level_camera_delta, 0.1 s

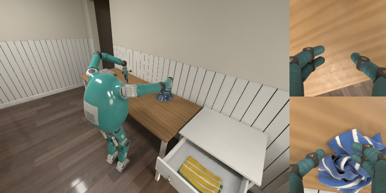R 313 788 1312, -2 100 9, -92 -5 39, 49, tips 0 -34 145, 12 33 147, -12 32 147. L -204 660 1467, 11 98 15, 29 11 -95, 49, tips 0 34 145, 12 -32 147, -12 -33 147. Base. Camera 1666, 2 52 85, 100 -5 0

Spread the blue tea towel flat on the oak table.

R504504502499496499501t500500500i500499500m500500500 L500500500500500500501t500500500i500500500m500499500
